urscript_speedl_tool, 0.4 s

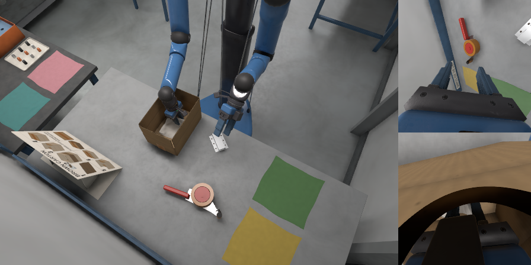R -169 1202 651, 15 98 -9, 50 0 87, 30. L 50 946 448, -39 67 -63, 62 70 36, 59. Base. Camera 1239, -4 90 43, 100 5 0

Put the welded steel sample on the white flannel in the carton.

speedl(in_tool([-0.011, -0.020, -0.102, 0.15, 0.01, 0.00]), a=5) # right
rq_move(139) # right
speedl(in_tool([0.025, 0.034, 0.019, -0.20, 0.14, 0.07]), a=5) # left
rq_move(96) # left
set_base([0.000, 0.000, 0.000])
